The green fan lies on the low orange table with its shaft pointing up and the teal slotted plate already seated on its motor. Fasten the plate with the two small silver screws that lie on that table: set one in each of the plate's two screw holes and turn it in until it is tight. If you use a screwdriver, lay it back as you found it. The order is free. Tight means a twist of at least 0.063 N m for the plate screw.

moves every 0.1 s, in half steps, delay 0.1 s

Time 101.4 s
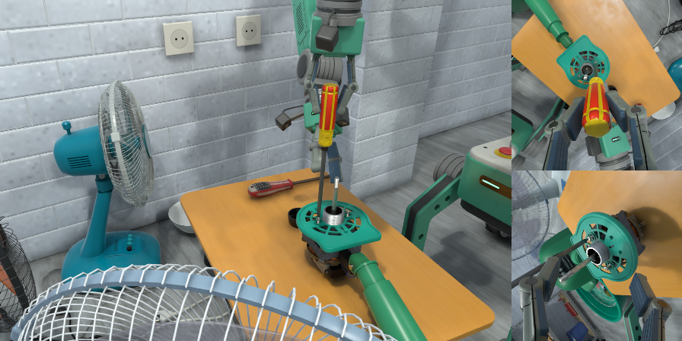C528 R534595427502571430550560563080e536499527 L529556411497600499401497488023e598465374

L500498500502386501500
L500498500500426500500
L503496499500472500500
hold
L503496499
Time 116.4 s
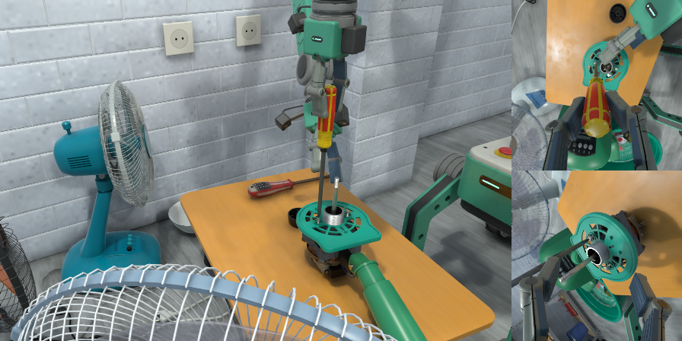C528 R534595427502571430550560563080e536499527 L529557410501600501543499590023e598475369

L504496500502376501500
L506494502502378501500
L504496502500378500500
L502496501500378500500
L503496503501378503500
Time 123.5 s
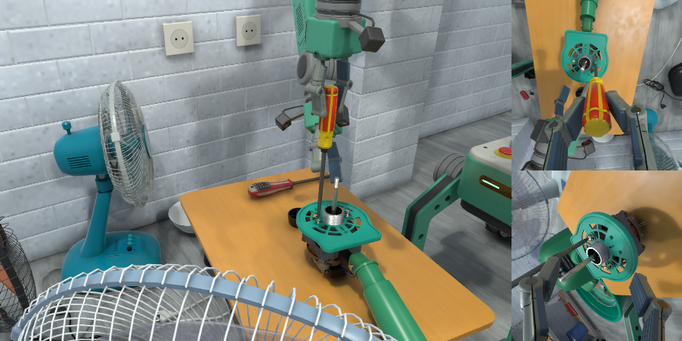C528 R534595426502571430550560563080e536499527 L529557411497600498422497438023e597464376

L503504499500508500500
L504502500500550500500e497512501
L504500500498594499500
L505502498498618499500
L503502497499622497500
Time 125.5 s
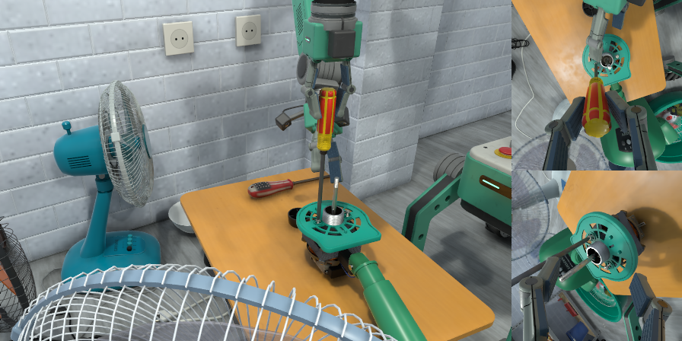C528 R534595427502571430550560563080e536499527 L528558410501600499600499500023e598478370

L502500501499624497500
L504496502499624497500
L504490502500608500500
L504488500500526500500
L503492497500434500500
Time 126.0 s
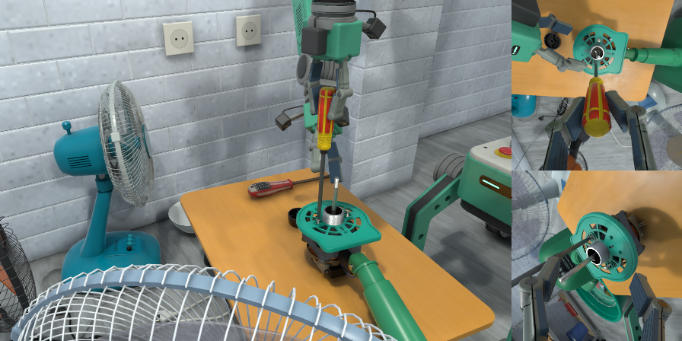C528 R534595427502571430550560563080e536499527 L528557411500600497554498416023e598479369

L503496499500386500500e497498516
L502496496502378501500
L503494497501378503500
L503496497501378503500
L505496498501378503500
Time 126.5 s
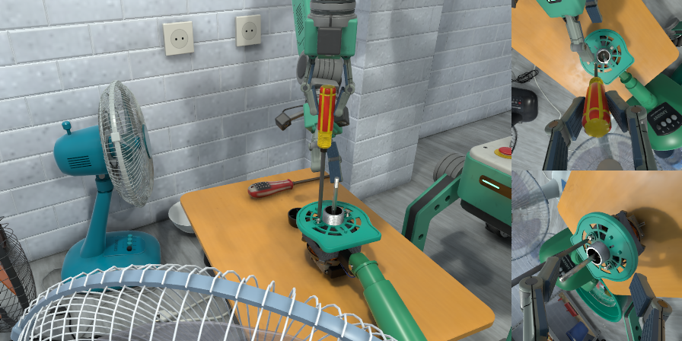C528 R534595426502571430550560563080e536499527 L528557410501600499599499512023e598477370

L505496498502378501500
L504496500502376501500e500490504
L504496500502376501500
L504496500499378502500
L504496500500378500500
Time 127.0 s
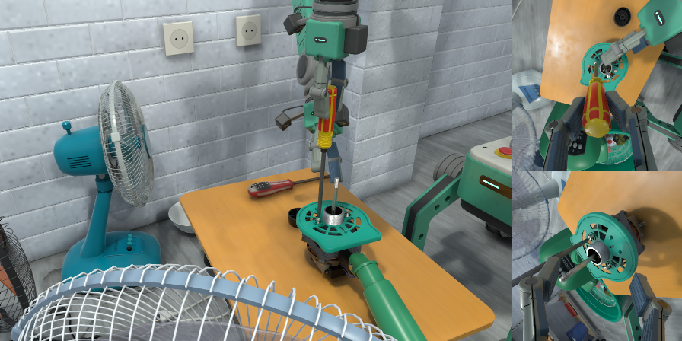C528 R534595427502571430550560563080e536499527 L529557410501600501542499591023e598474369

L504496502502378501500
L506496502501378503500
L504496502499378502500
L504496502502376501500e498486514
L502496501502376501500
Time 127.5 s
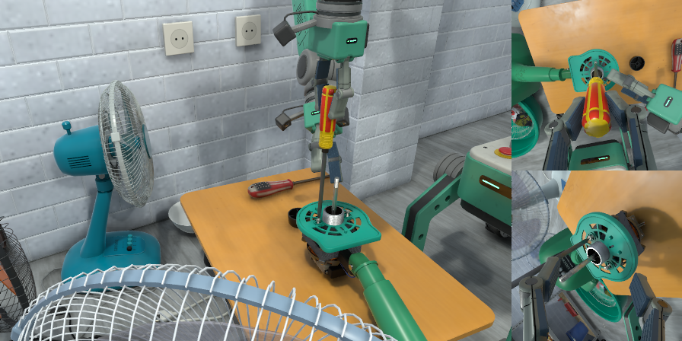C528 R534595427502571430550560563080e536499527 L529557411499600501437499578023e598469370

L501496503501378503500
L501496503499378502500
L502496501500378500500
L500496500502378501500
L500496500501386503500
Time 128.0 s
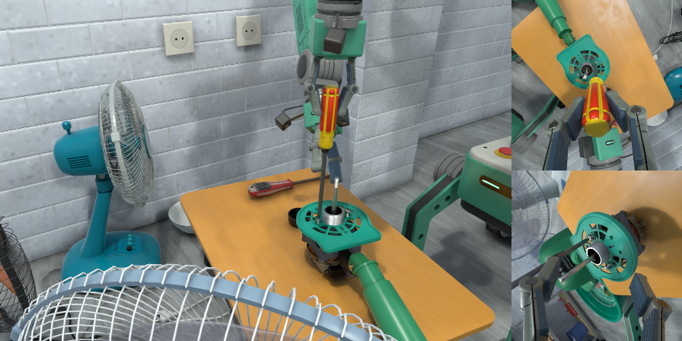C528 R534595427502571430550560563080e536499527 L529557411498600499406497467023e598466375

L502498501499426502500
L502496501500472500500
hold
hold
hold
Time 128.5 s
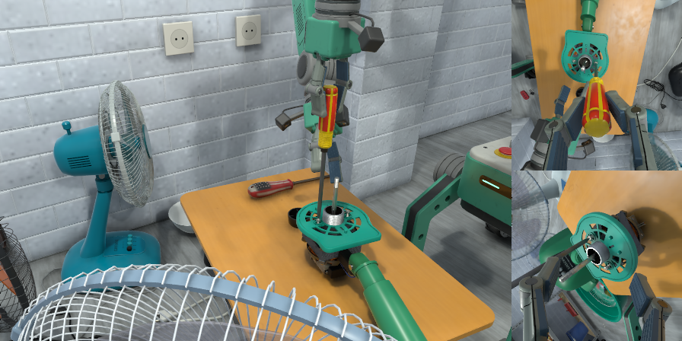C528 R534595427502571430550560563080e536499527 L528557411498600498422497438023e597465376

hold
L503500499
L503504499500508500500
L503504499500550500500e499512502
L503500497500594500500
L505500498500618500500
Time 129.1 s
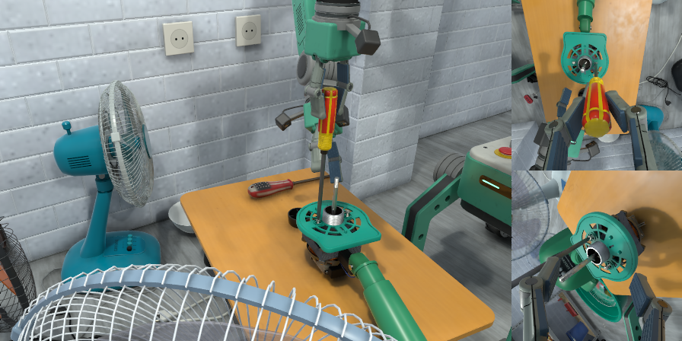C528 R534595426502571430550560563080e536499527 L528558411497600499409497458023e597466375

L505502498500622500500
L505502498500624500500
L503502497501624498500
L503502497499624497500
L503502497500624500500
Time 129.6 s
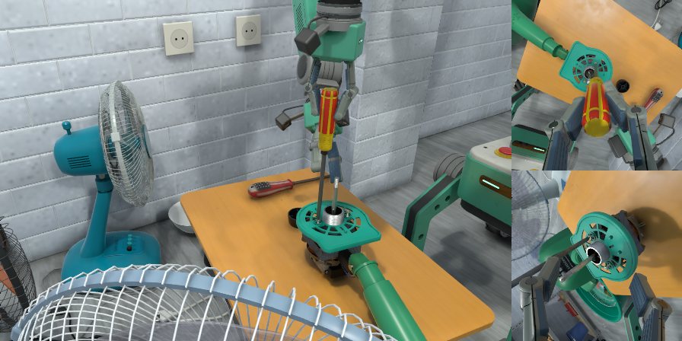C528 R534595427502571430550560563080e536499527 L529558411498600501422498563023e598470371

L503502497500624500500
L501502498499624497500
L501502498499624497500
L503502499500624500500
L503502499500624500500
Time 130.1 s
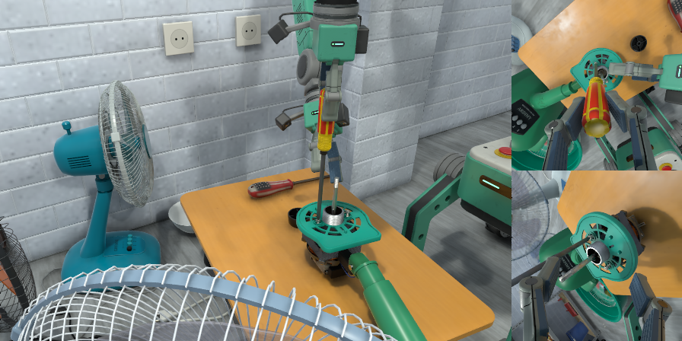C528 R534595427502571430550560563080e536499527 L528558410500600500523499597023e598475369

L501502498501624498500
L500502500499624497500
L502502501498624499500e500512511
L502502501498624499500
L502502501499624497500
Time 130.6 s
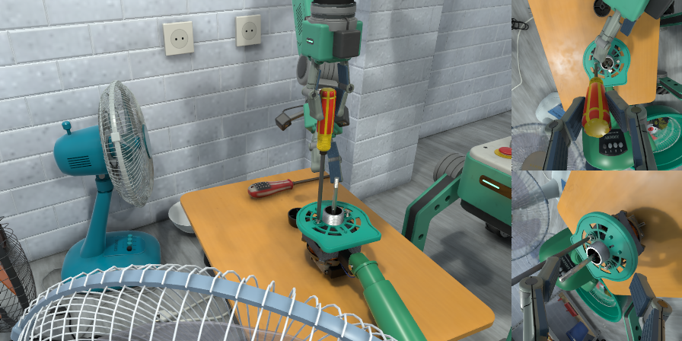C528 R534595427502571430550560563080e536499527 L528558410501600499598499522023e598478370

L502502501499624497500
L504502502498624499500
L504502502498624499500
L504500502499616497500
L502496501501574498500
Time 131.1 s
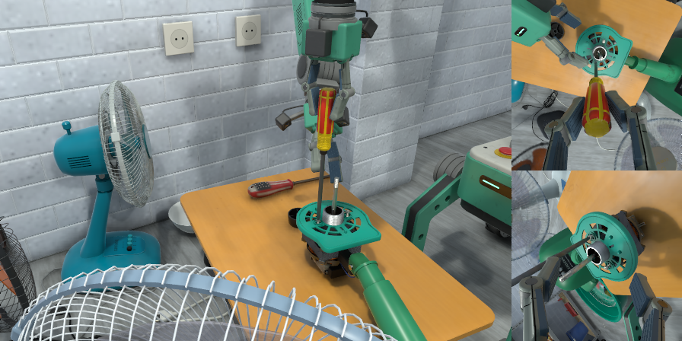C528 R534595427502571430550560563080e536499527 L528558411500600497555498416023e598479370

L503490499500520500500
L503488499500456500500
L503490499500406500500
L503496497502382501500
L504496495501378503500e498492506
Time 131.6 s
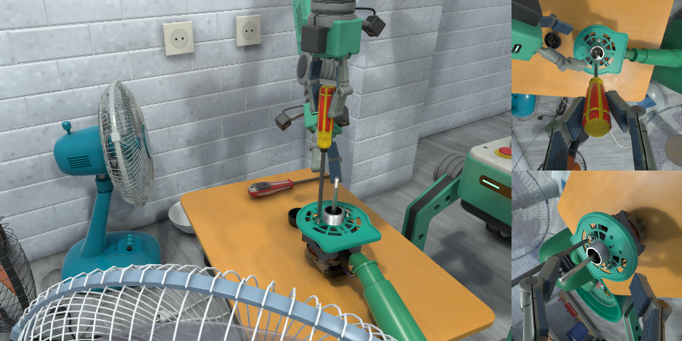C528 R534595427502571430550560563080e536499527 L528557411501600497579498439023e598479370

L503496497501378503500
L503494499501378503500
L505496498502378501500
L505496498502378501500
L504496500502378501500
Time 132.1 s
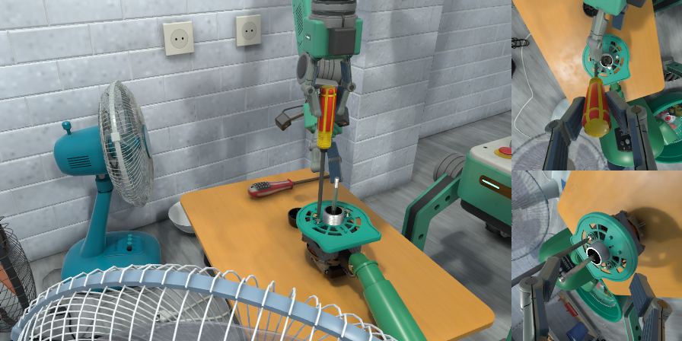C528 R534595427502571430550560563080e536499527 L528557410501600500590499544023e598476369

L504496500500376500500
L505496498500378500500
L504496500501378503500
L504496502501378503500
L504496502502378501500e500484511
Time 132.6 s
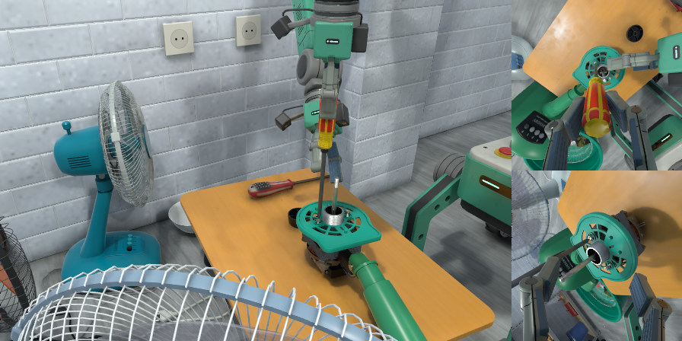C528 R534595427502571430550560563080e536499527 L529557410500600501499499600023e598473369

L504496502500376500500
L504494502499376502500
L503498503501378503500
L501496503502378501500
L502496501502378501500
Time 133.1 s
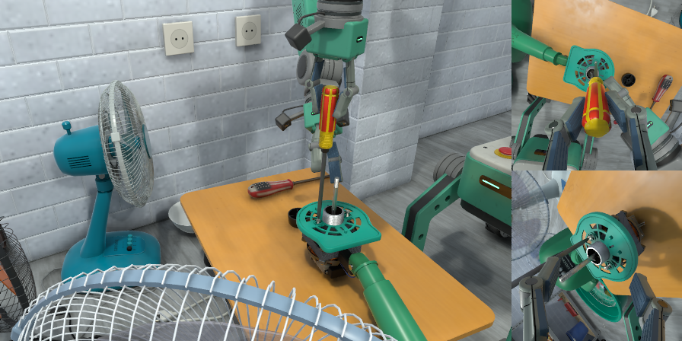C528 R534595426502571430550560563080e536499527 L529557411498600500410498543023e598468372

L502496501500378500500
L502496501500378500500
L499496502501384503500
L500496500501426503500
L503496499500472500500
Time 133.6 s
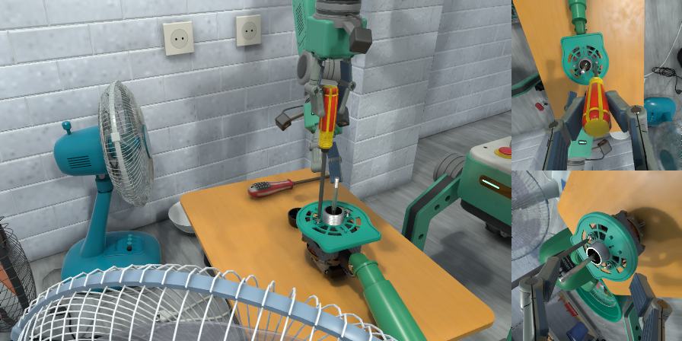C528 R534595427502571430550560563080e536499527 L528557411497600499419497442023e598465376

hold
hold
L503502499
L503506499500508500500
L503504499500550500500
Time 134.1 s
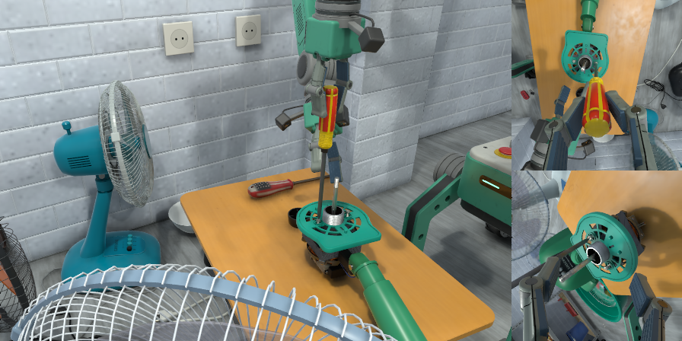C528 R534595427502571430550560563080e536499527 L529558411498600498421497438023e597465376

L503502499500594500500e499518491
L505502498500618500500
L505502498500624500500
L503502497501624498500
L503502497499624497500
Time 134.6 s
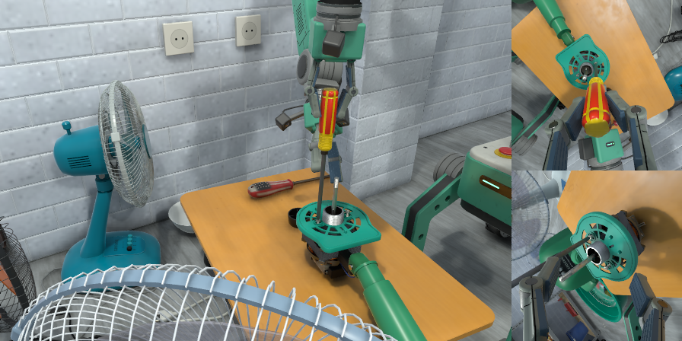C528 R534595427502571430550560563080e536499527 L529558411498600500403498522023e598469372

L504502500500624500500
L503502497500626500500
L502502496501626498500
L501502498499624497500
L503502499500624500500
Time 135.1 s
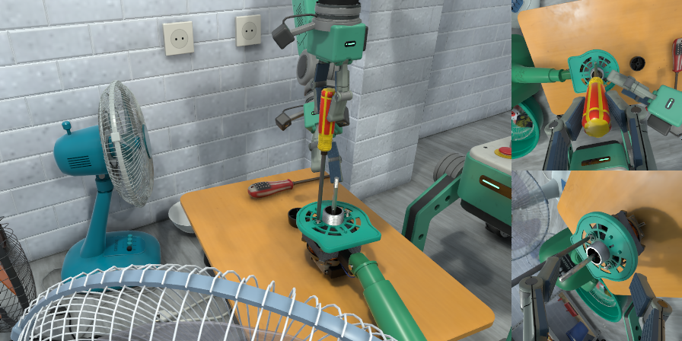C528 R534595427502571430550560563080e536499527 L529558410500600501478499598023e598474370

L503502499500624500500e498518506
L501502498501624498500
L500502500499624497500
L502502501498626499500
L502502501500626500500
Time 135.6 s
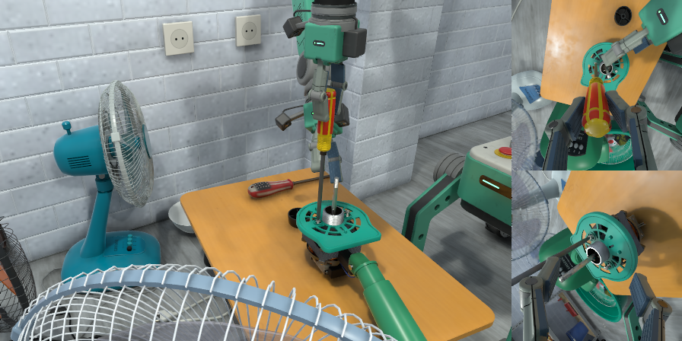C528 R534595427502571430550560563080e536499527 L528558410501600499578499563023e598477370

L503502499501624498500
L502502501501624498500
L502502501498624499500
L502502501498624499500
L502502501501624498500
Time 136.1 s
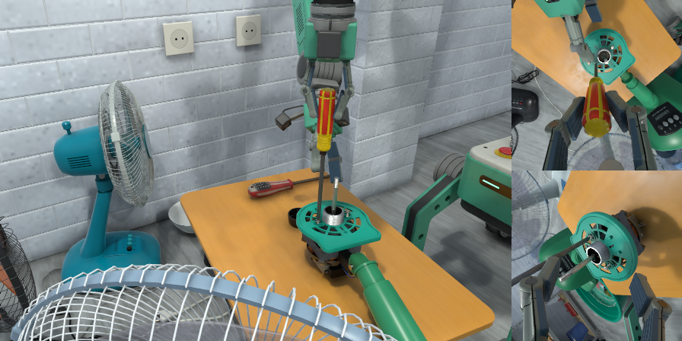C528 R534595427502571430550560563080e536499527 L528558411500600497585498447023e598479370

L504502502501616498500
L504496502500576500500
L504490500500522500500
L503490499500456500500e501494509
L503492499502406501500e496492514
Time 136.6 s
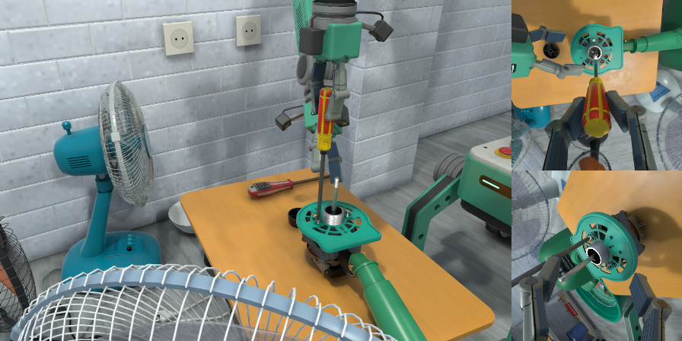C528 R534595427502572430550560563080e536499527 L528558411500600497557498418023e598479369

L503494499502384501500
L502496496502380501500
L503496497499378502500
L503496497499376502500
L505496498501378503500
